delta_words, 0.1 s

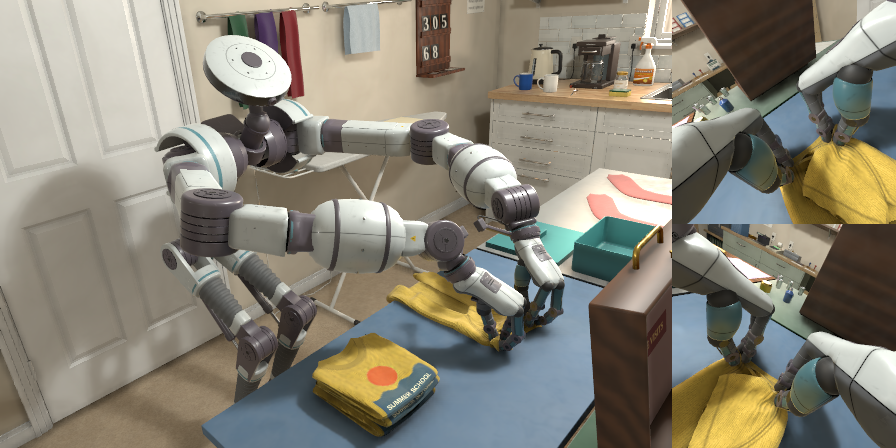R 296 661 889, 10 99 12, 79 0 -61, 0, tips 21 44 154, 30 63 155, 6 66 155. L 381 662 953, -13 99 -8, -47 1 88, 0, tips 22 -45 154, 31 -63 155, 6 -67 154. Base. Camera 1485, -3 39 92, 100 7 0

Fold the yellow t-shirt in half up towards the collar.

R left 1 down 6 near 1 tipaway 0 open 1t504534486i498478490m501489494 L down 5 tipaway 0 close 1t503468487i498522490m501510495 B500500500
